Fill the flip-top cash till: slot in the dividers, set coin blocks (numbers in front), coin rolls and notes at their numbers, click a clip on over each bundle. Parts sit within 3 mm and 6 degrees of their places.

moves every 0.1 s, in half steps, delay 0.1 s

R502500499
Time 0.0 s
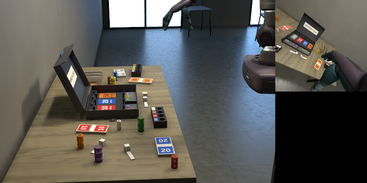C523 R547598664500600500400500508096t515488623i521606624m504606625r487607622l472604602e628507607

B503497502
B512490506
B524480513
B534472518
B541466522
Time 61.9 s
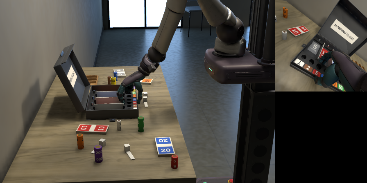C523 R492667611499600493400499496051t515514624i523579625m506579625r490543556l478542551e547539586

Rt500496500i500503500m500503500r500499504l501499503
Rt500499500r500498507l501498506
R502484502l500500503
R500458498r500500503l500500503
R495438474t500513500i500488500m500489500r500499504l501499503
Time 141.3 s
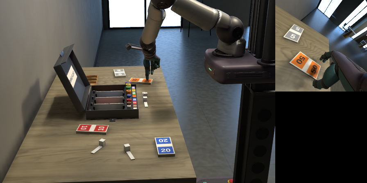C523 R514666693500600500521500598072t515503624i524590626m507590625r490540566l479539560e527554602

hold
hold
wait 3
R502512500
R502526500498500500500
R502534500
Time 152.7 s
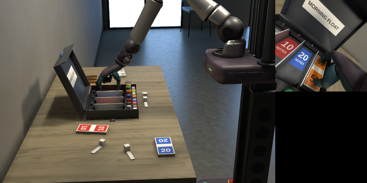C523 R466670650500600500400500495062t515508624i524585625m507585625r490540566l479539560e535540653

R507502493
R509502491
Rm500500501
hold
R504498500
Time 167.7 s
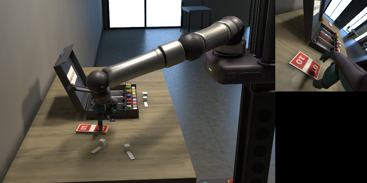C523 R467667559500600500511500599072t515503624i523590625m507590625r490540566l479540560e548593558

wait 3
R504512503
R506526503502500500500
R506536503
R504534501t500507500i500494500m500494500
R502522502t500513500i500488500m500488500
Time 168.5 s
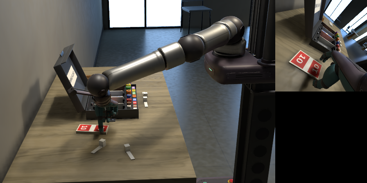C523 R467670559500600500511500599072t515503624i523590625m507590625r490540566l479540560e548595558

R502512502i500488500m500488500
R502504502i500497500m500497499
Rt501516499i500494500m499495499r500500497l500500498
Rt502527495i499489499m499490497
Rt502528494i499487498m499488497r500500497l501500497
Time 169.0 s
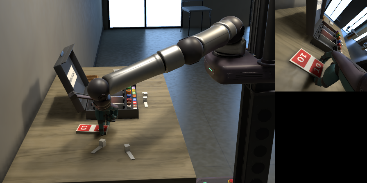C523 R467673559500600501511499599054t515513624i524582625m507582625r490540565l479540559e547597559

Rt502529494i499484498m500485497r500500497
Ri499483498r500500497l501500498
Ri499484498r500500497l500500498
Rr500500497l500500498
hold
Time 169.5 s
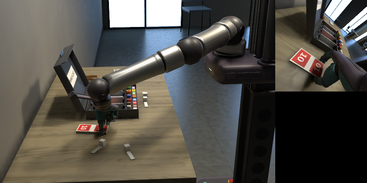C523 R467673559500600501511499599052t515514624i524581625m507581625r491540560l479540555e547597559

Rr500501497l500501498
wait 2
R507474507500498500500r499501499l500501498
R512446517500498498500
R533418540499496494500
R557406568499494488500t502530493r500502499e564420464
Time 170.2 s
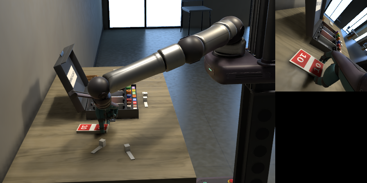C523 R468671560500600500511499599052t515514624i524581625m507581625r490541557l478541551e549594558

R578410595498492484500
R587420614500492480500
R579432631499490478500
R562444643499488474500
R525458654501488472500
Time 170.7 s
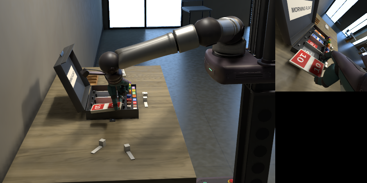C523 R481654578511599499506500600052t515514624i524581625m507581625r490543556l478542551e562577552

R491474654500488470500e438480540
R463490644501488474500
R455504622501490478500
R463514589502492484500t503529494
R475520558
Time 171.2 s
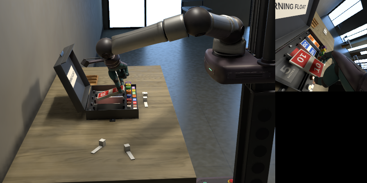C523 R481649606529596501497500600052t515514624i524581625m507581625r490543556l478542551e552571560

R488516530
R496510513500498498500
Rt502527494i499485498m499487497
R500500504
R500498504500500502500
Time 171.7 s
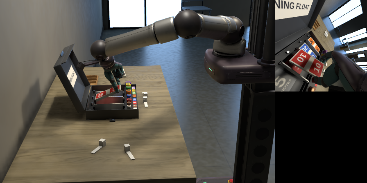C523 R478652613534594502495500600052t515514624i524581625m507581625r490543556l478542551e546574563

hold
R502498502t502528494
hold
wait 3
R502504502498502498500
R502510500496502499500
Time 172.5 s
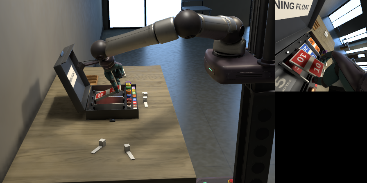C523 R478652614534594502495500600052t515514624i524581625m506581625r490543556l478542551e546574563

R502522500
R502532500
R502540500
R500540502
R500534502
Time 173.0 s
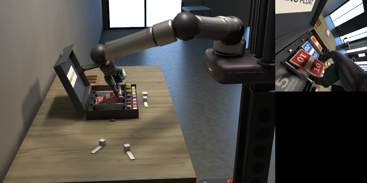C523 R478658613534594500496501600052t515514624i524581625m506581625r490543556l478542551e544576564

R500526502
R500518502
hold
hold
R502502502
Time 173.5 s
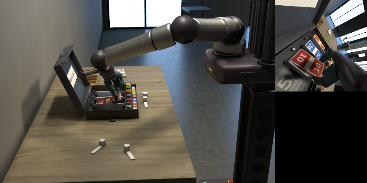C523 R477662613534594500496501600052t515514624i524581625m506581625r490543556l478542551e543579564

R502500502
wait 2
Rt500515498i499492499m500493499
Rt501500500i500499500m500499500
Rt500498500i500502500m500502500
Rt500497500i500504500m500504500
Rt500492500i500508500m500508500r500499502l500499501
Ri500509500r500497503l501497503
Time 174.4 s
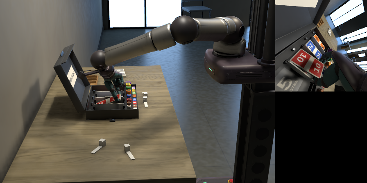C523 R477663613534594501496501600057t516511625i524583625m506583625r490543556l478542551e543579564

Rt500496500i500504500m500502500r500499505l500498505
Rt500501500i500499500r500499504
R502496502i500497500l500500502
R502488502r500500502l501500502
R502484502r500500502
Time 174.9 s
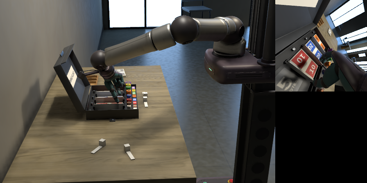C523 R477663613534594500496501600068t516506625i524588625m506588625r490541561l478539556e543579564

R500480502
R500484502r500500502l500500502
Rr500500502
Rr500500502l500500502
hold
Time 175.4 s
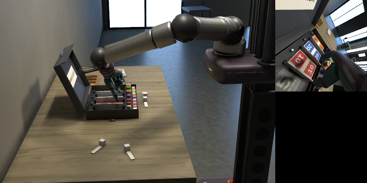C523 R477660613534594500496501600067t516506625i524588625m506588625r490541564l479539558e543577564

Rr500499501
hold
R503496506t499497500i500503500m500503500
R499486524500492502500
R496476549500484504500e502484502
R489474590499470506500t500499500e501476506
R485482627499458508500
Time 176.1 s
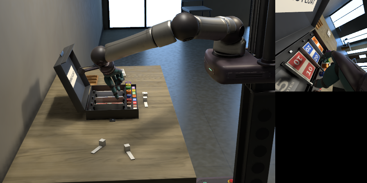C523 R477658616534594502492501600072t515504625i524590625m506590625r490540566l479539559e544576564

R483488655497450510500
R480494668497444512500
R481496674497442512500
R483498675496440513500
R486498677496440513500
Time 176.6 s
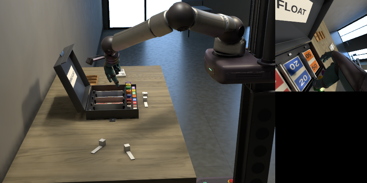C523 R472656645526596509460502592072t515503625i524590625m506590625r490540566l479539559e539567572

R487500675494440513500
R491500658494444513500e458396699
R495498642493448511500e478404714
R498496627495452511500e501416724
R500496617495456509500e523428735
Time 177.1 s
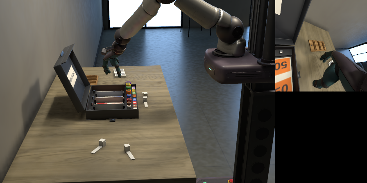C523 R469657678515598512427503569072t515503625i524590625m506590625r490540566l479539559e529547605

R501496609493458509500e543444738
R503494602493460507500e563464736
R503494602493460507500e579484730
R505494604493458507500e594506724
R507494610491456507500e603526711
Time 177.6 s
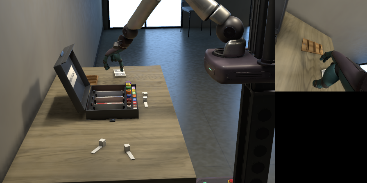C523 R469658699508599511411502545072t515503625i524590625m506590625r490540566l479539559e536537650

R510496612491454507500e602546689
R512498628487444506500e603576681
R516506645485436506500e595610670
R518522647485438506500
R520540629486446504500
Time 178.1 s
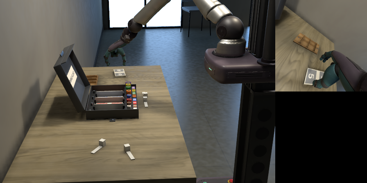C523 R470658722503600506401502511072t515503625i524590625m506590625r490540566l479539559e555547689

R517550587490464503500
R512548545
R508532517498492502500
R504516503
hold
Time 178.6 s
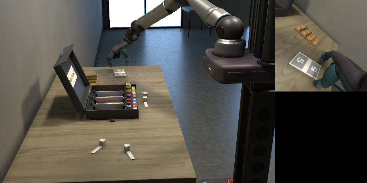C523 R473666740500600500401500486072t515503625i524590625m506590625r490540566l479539559e560568703

hold
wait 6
R502498498
R501498496
hold
hold
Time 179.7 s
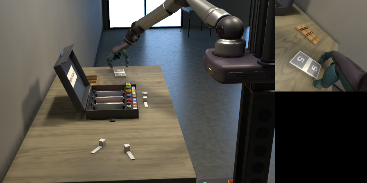C523 R473667740500600500401500485072t515503625i524590625m506590625r490540566l479539559e560569703

hold
hold
R500510496
R498524496
R498532496
R500530498t500505500i500494500m500494500
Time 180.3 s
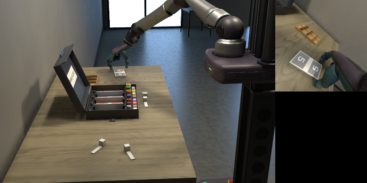C523 R472669740500600500401500485072t515503625i524590625m506590625r490540566l479539559e560570704

R502522498t500511500i500488500m500488500
Ri500488500m500488500
Rt500509500i500495500m500495500
Rt500503500
Rt501514498i499494499m500494498r500501498l500500498
Rt502525496i499488498m500488497r500500497l501500497
Rt502528495i499486498m499486497
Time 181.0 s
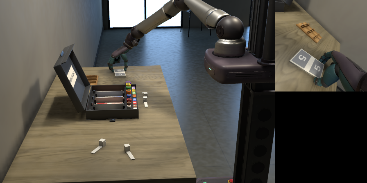C523 R472673739500600500401500485054t515511625i524581625m506581625r490540565l479539559e559573704

Rt502530494i499484498m499484497r500500497l501501497
Ri499484498r500500497
Rl500500498
Rr500500497l500500498
hold
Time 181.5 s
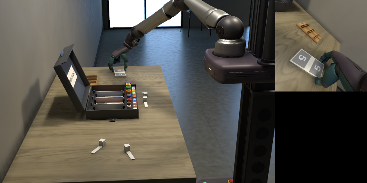C523 R472673739500600500401500485052t515512625i524579625m506579625r490540561l479540555e559573704

Rr500501497l500501498
hold
hold
R499470490502496500500r499501499l500501499
R493442475502492500500
R476420432506480501500
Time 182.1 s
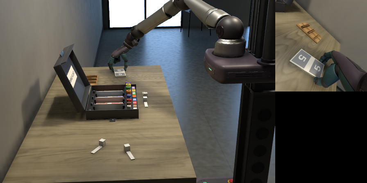C523 R472672739500600500401500484052t515512625i524579625m506579625r490541557l479541552e559573704

R460420388508470501500r500501499l500501499
R448432353510460503500
R441446336510454503500
R441456328511452505500
R440460324511450507500
